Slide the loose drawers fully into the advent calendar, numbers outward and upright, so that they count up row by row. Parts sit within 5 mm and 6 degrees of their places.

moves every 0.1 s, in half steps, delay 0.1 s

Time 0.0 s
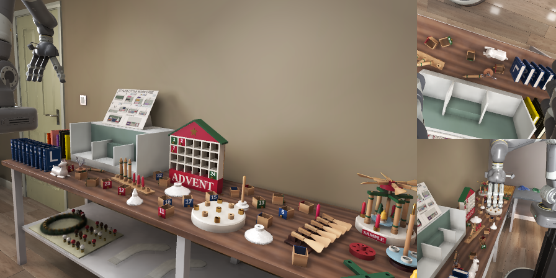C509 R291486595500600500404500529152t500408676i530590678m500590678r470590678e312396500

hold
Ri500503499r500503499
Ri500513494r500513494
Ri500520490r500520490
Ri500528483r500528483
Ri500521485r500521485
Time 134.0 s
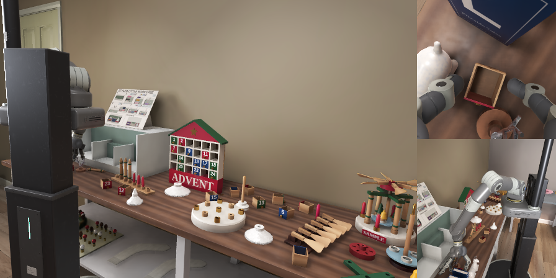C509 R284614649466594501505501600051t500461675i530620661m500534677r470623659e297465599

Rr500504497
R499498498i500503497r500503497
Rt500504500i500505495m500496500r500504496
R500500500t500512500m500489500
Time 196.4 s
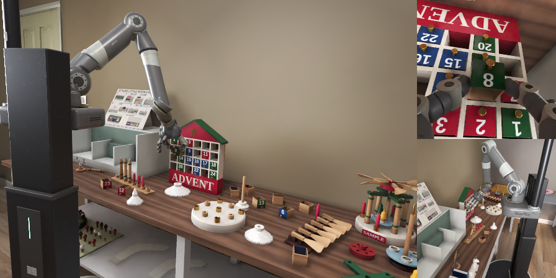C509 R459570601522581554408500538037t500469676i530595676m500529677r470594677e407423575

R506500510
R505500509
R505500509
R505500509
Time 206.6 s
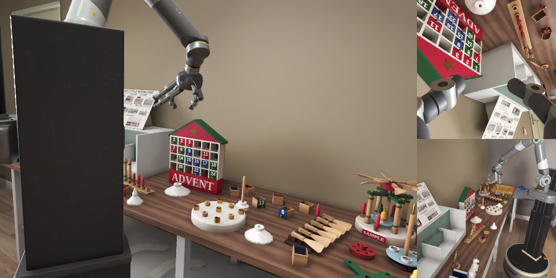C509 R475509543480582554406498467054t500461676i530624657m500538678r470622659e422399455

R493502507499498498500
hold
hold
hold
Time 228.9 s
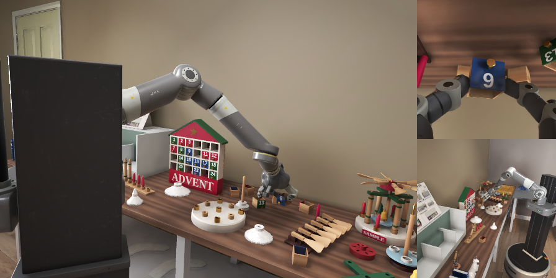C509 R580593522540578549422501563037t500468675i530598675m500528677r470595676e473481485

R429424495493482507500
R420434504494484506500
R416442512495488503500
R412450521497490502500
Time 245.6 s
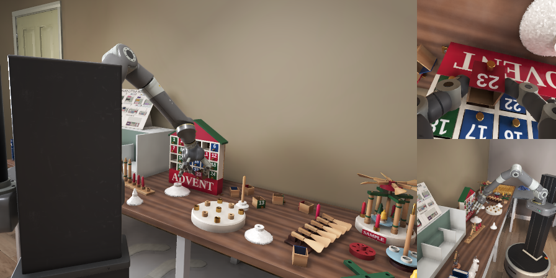C509 R492595578526587543408508539037t500468675i530603673m500529678r470594677e415470503

R505500509
R505500509
R508500509
R508500509
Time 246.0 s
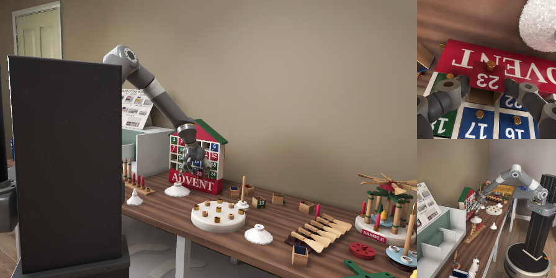C509 R492595580525587543408507539037t500468675i530603673m500529678r470594677e415472504

R505500509
R504498510
R506498510
R505500509
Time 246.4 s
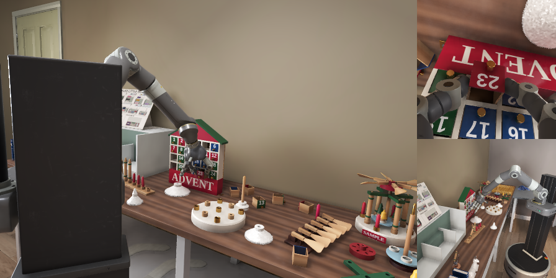C509 R494595582525587543408507539037t500468675i530603673m500529678r470594677e416473505

hold
hold
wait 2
Rt500520493i500503498m500469488
Rt500505499i500501499m500492498
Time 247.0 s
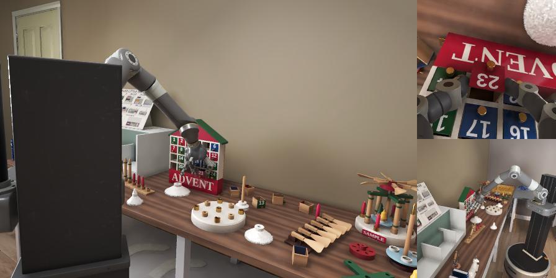C509 R494595583525587543408507539038t500468675i530603674m500529678r470594677e416474505

Rt500499500i500501500m500501500
Rt500498500m500502500
Rt500497500m500502500
Rt500495500i500504498m500505500r500504498
Rt500493500i500512492m500506500r500516491
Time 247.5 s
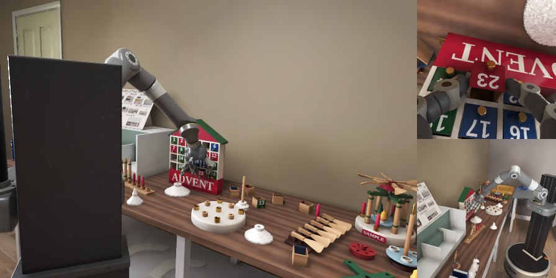C509 R494595583525587543408507539045t500464676i530604673m500533678r470595676e416474505

Rt500496500i500515489m500504500r500517491
Ri500510492r500515491
Rr500522483
R497500495i500505496r500516487
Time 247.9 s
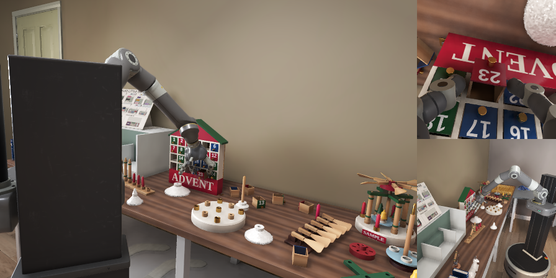C509 R494595583525586543408507539053t500461676i530613666m500537678r470612667e416474505

R487500480r500510492
R476500465r500502499
R470500462503498501500i500511490
R468504471504496500500i500510491
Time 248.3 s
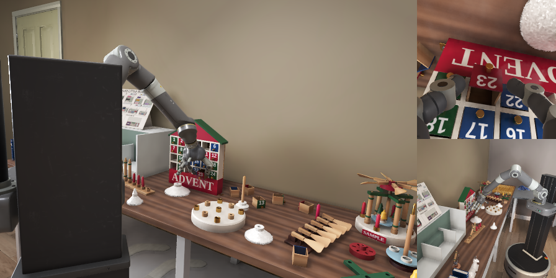C509 R491595578525586544408507539053t500461676i530616665m500537678r470626656e416468502

R469506488505494497500
R470508504507492496500i500505496r500502498
R476508515510492496500i500505496
R490504522508494498500
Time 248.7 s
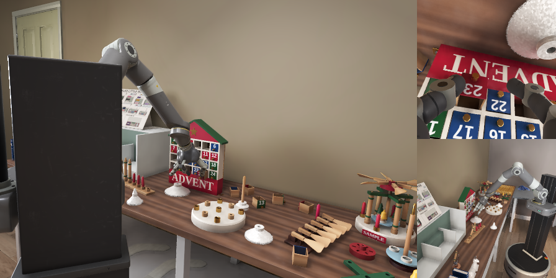C509 R484596577525583550406507535053t500461676i530623659m500537678r470623659e415466500

R507500531i500502498
R519498535
R522498536i500502498
R519496531
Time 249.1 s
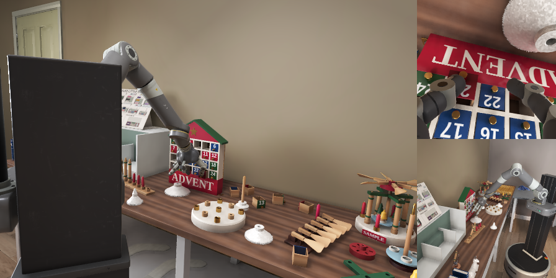C509 R487596584525582552406507534053t500461676i530623659m500537678r470623659e418469502

R513498520
R507500512
R504498507
hold
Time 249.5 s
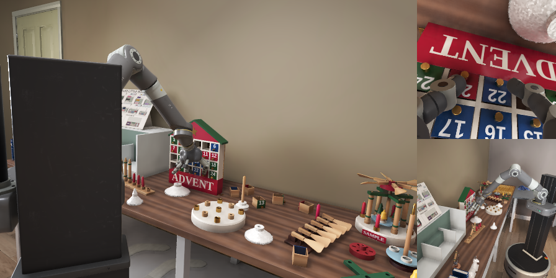C509 R488596587525582551406507534052t500462675i530623659m500537678r470623659e419471503

R503498505502498499500t500498501
hold
R505498504
hold
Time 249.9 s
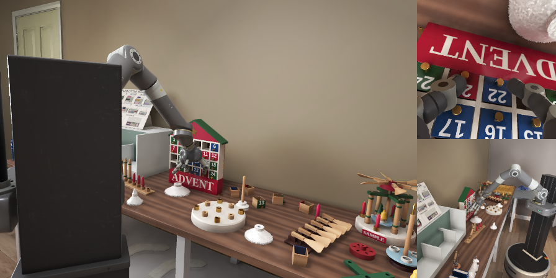C509 R488596587525582552406507534052t500462675i530623659m500537678r470623659e419471503

R502498496500496500500t500493501m500504500
R498498473500490500500t500492501
R498500447501482502500t500492501
R505498436499474503500t500498500
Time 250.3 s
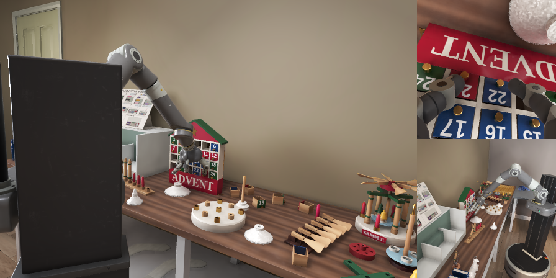C509 R488596581521582553404507527061t500456676i530623659m500540678r470623659e421468501

R513496438499466503500t500501500
R521498442499462503500
R526498444499462503500
R528498445498462501500
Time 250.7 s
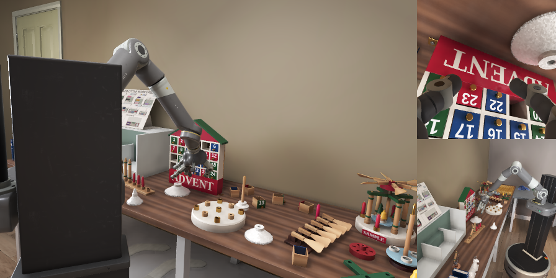C509 R492595569505582557400506501061t500456676i530623659m500541678r470623659e431465497

R527498448497464502500
R528498450498464504500
R531496451498462504500
R532496452498462501500
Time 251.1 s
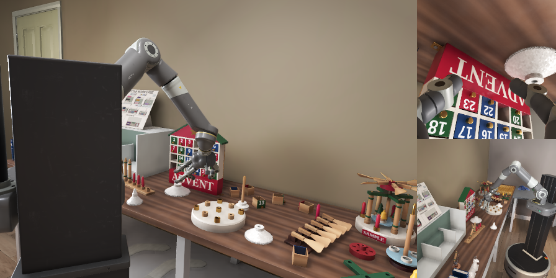C509 R498595557488583554404504473061t500456676i530623659m500541678r470623659e442466495

R531498455498464501500
R530500453497464502500
R533498454497464502500
R533496454498464501500
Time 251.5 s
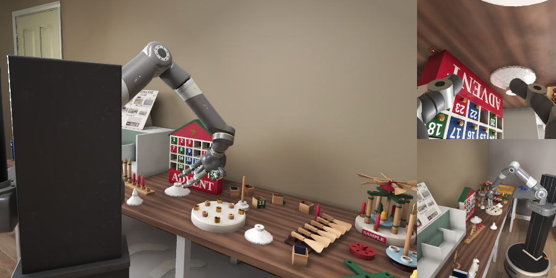C509 R504594547473584547415503447061t500456676i530623659m500541678r470623659e452470493

R533498454498464501500
R533498454498464501500
R533498454498464501500
R534498453497464499500
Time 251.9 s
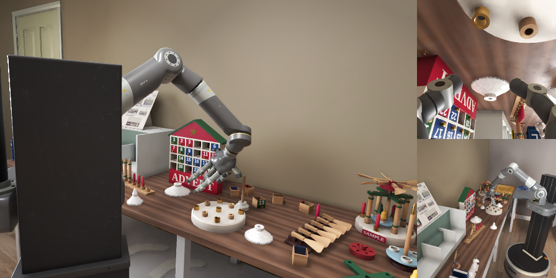C509 R510594538463584538430502428061t500456676i530623659m500541678r470623659e462475490

R534498453497464499500
R536498455497464499500
R537500454497464499500
R536500452497464499500
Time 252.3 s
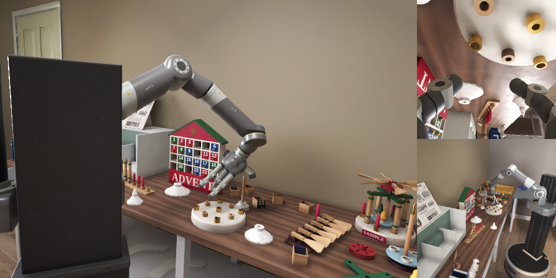C509 R518593527454585525453501412061t500456676i530623659m500541678r470623659e471482488

R534498456497466499500
R529500463497472499500
R523500472499480498500
R510500487499490498500
